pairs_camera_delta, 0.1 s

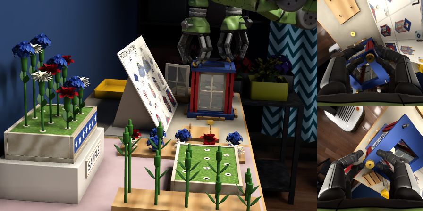R 275 -183 1950, 1 98 21, -81 13 -57, 30, tips 19 -23 147, 18 23 147, -18 23 147, -18 -23 147. L 123 -159 1844, -7 98 21, -81 -18 56, 30, tips 18 23 147, 18 -23 147, -18 -23 146, -18 23 147. Base. Camera 537, 3 -96 -26

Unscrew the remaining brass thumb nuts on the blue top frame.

R: position x=-8 y=+0 z=-4 rotation rx=-0.8 ry=+28.2 rz=+7.8 grip=-1 thumb thumb_x=+0 thumb_y=+0 thumb_z=+0 index index_x=+0 index_y=+0 index_z=+0 middle middle_x=+0 middle_y=+0 middle_z=+0 ring ring_x=+0 ring_y=+0 ring_z=+0 | L: position x=-6 y=-3 z=+7 rotation rx=-0.7 ry=+27.9 rz=+7.9 grip=+1 thumb thumb_x=+0 thumb_y=+0 thumb_z=+0 index index_x=+0 index_y=+0 index_z=+0 middle middle_x=+0 middle_y=+0 middle_z=+0 ring ring_x=+0 ring_y=+0 ring_z=+0 | base forward=+0 left=+0 turn_left=+0.0
